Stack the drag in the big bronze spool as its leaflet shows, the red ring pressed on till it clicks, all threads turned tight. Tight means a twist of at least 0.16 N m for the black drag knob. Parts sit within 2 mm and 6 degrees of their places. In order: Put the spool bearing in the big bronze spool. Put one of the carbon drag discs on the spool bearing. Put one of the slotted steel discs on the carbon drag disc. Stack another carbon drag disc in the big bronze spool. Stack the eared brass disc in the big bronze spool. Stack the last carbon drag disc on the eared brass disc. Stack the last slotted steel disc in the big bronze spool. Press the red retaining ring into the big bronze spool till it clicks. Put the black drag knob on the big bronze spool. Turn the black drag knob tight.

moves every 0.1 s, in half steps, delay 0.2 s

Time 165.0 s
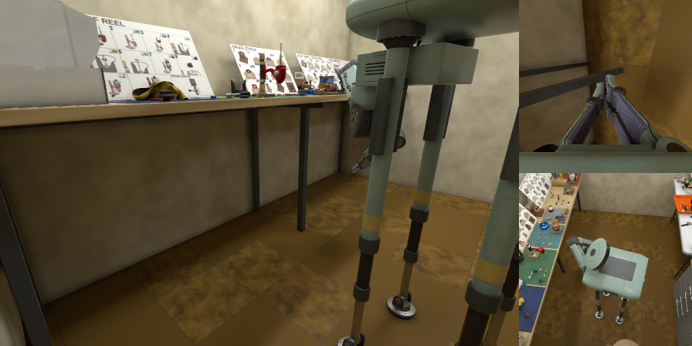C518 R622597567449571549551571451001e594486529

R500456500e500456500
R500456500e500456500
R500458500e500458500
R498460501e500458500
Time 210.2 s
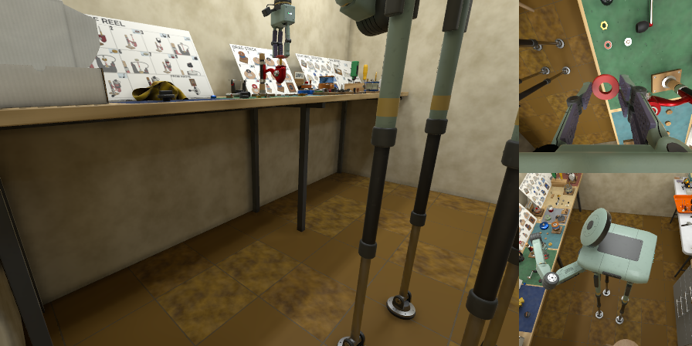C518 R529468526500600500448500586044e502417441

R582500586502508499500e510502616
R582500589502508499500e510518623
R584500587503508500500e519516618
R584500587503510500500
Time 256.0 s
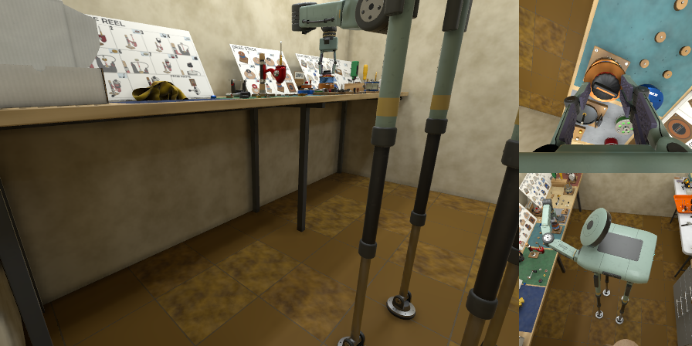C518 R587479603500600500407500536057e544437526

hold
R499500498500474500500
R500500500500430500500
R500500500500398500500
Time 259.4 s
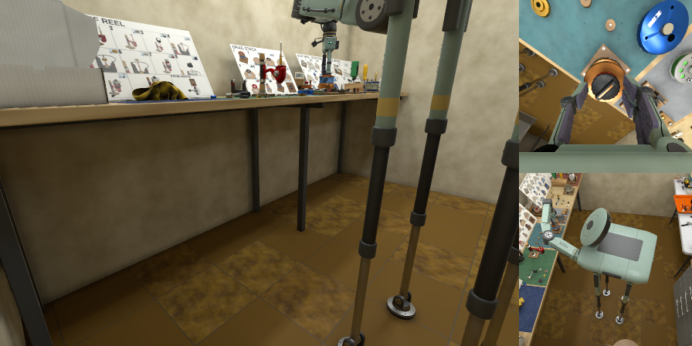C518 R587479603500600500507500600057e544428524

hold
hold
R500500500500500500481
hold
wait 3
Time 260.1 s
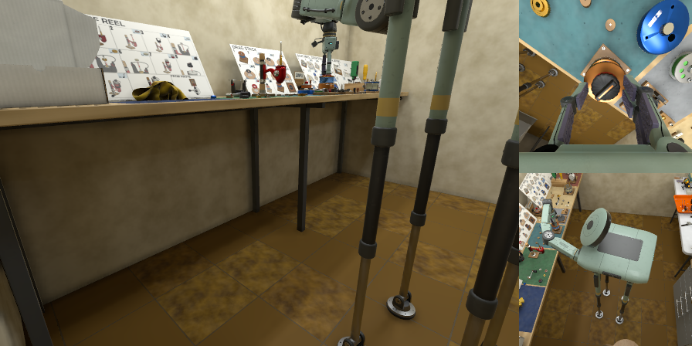C518 R587480603500600500507500600057e544428524

hold
hold
hold
hold
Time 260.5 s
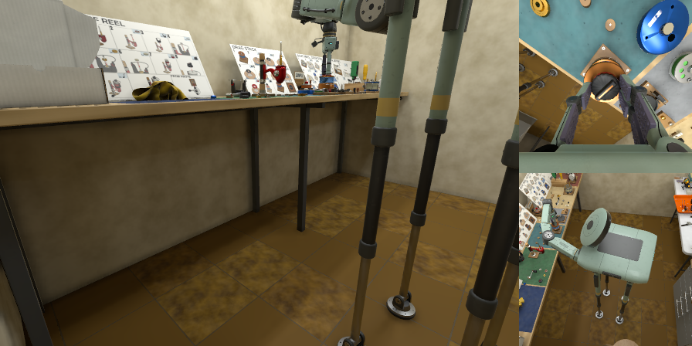C518 R587480603500600500507500600045e544428525

hold
R499500498500508500504
R499500498500544500500
R499500498500584500500
R500500500500608500500
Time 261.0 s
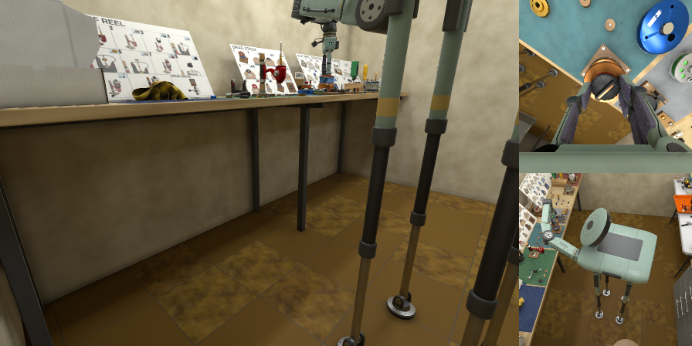C518 R587480603500600500512500599045e544429524

R500500500500612500500
R500500500500612500500
R500500500500614500500
R500500500500612500500
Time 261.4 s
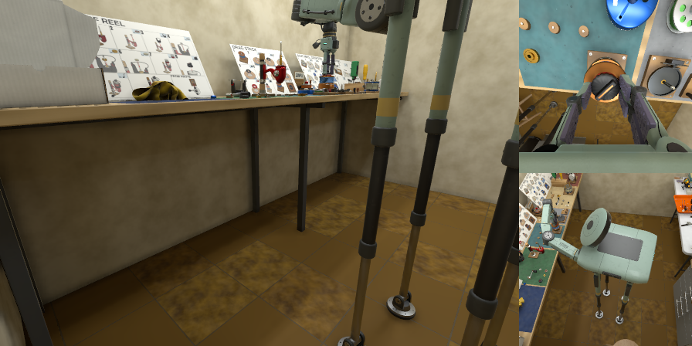C518 R587480603500600500582500557045e544431525

R500500500500610500500
R500500500500614500500
R501500502500614500500
R501500502500612500500
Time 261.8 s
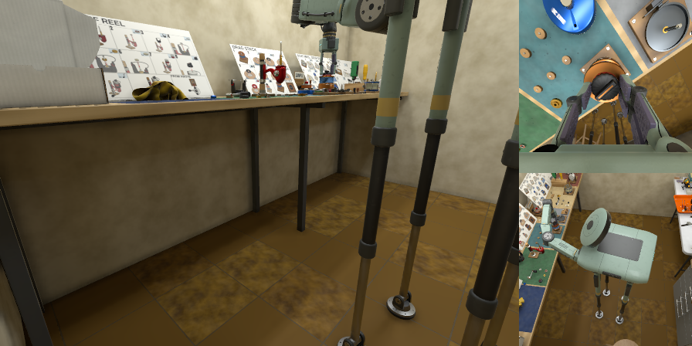C518 R586480603500600500600500491045e543432525

R501500502500612500500e501516504
R501500502500610500500
R503500500500612500500
R503500500500612500500
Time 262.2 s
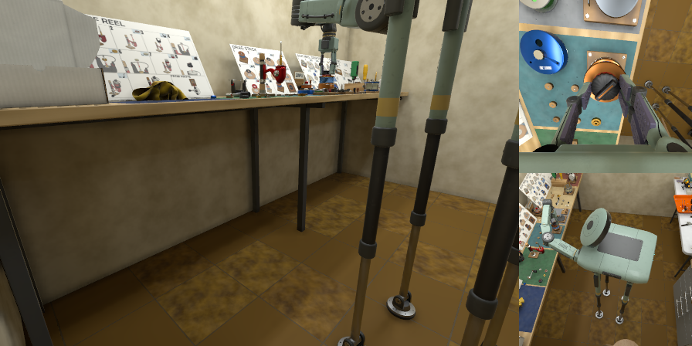C518 R586480603500600500563500423045e543435526

R503498500500612500500
R503498500500614500500
R502498499500614500500
R502498499500610500500
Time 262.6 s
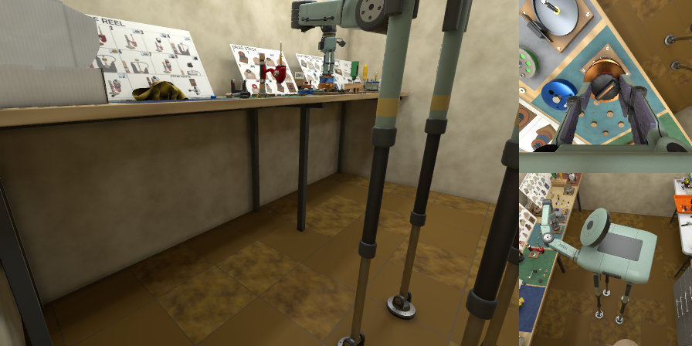C518 R586480603500600500489500401045e543436526

R503498498498612501500
R503498498498614501500
R503498498500610500500
R503498498498594501500
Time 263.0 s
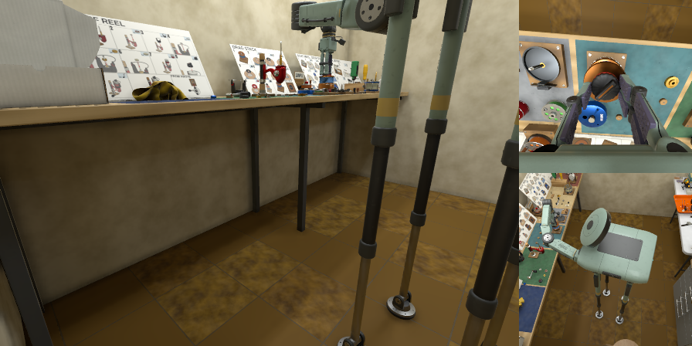C518 R586480604500600500421500438045e543437526

R502498499498580501500
R500498497500568500500
R500498497500558500500
R500498497501550502500
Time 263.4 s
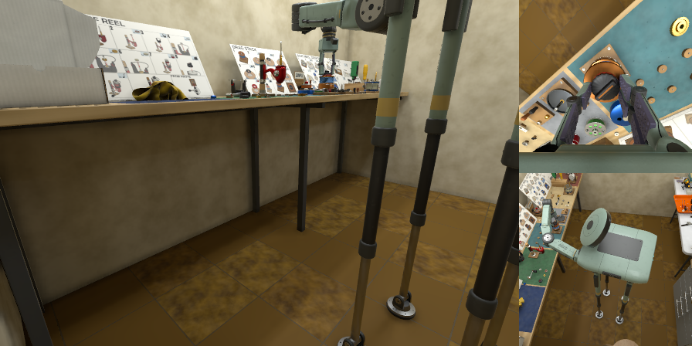C518 R586480604500600500400500502045e543437526

R500498497498544501500
R500498500500526500500
R500500500500512500500
hold
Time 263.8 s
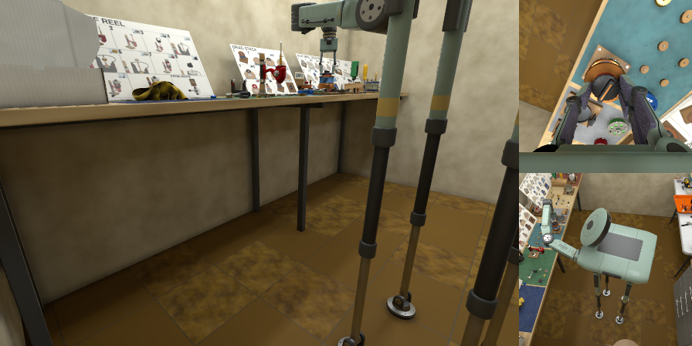C518 R587480603500600500404500528046e543437526

hold
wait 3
R500500500500502500525
hold
hold
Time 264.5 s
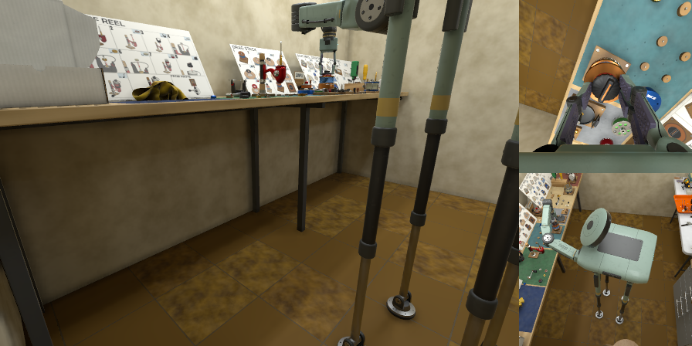C518 R587480603500600500405500530045e543437526

hold
hold
hold
hold
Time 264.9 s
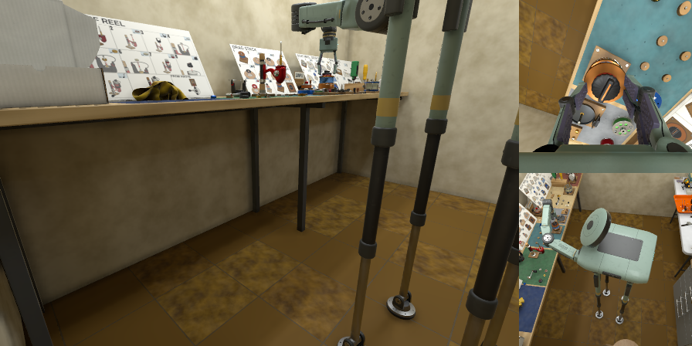C518 R587480603500600500405500531069e543437526

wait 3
R500490500
R500472500
R504444495
R511416484
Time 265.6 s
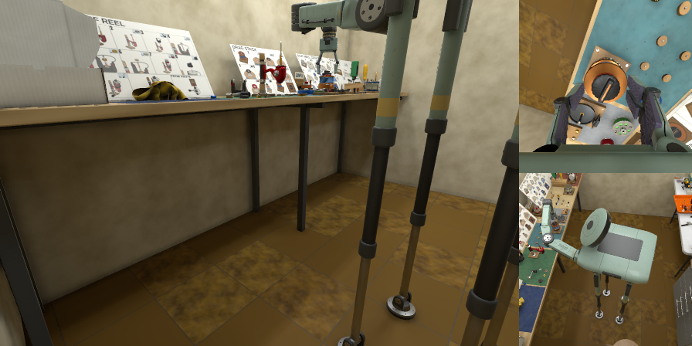C518 R587478603500600500405500531070e544436526

R520406473
R527418462
R527440462
R521464472
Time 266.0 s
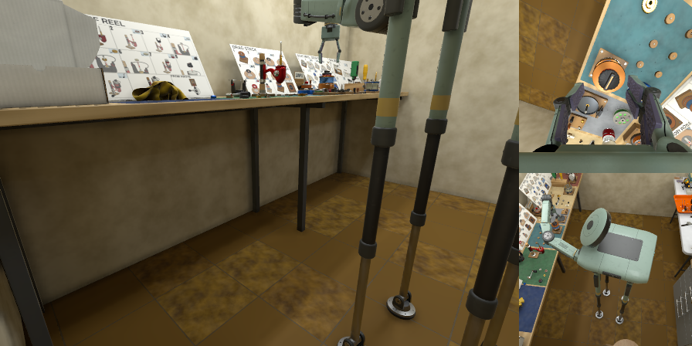C518 R589462599500600501405500531070e545427525

R512480483
R505494494
hold
R500500500
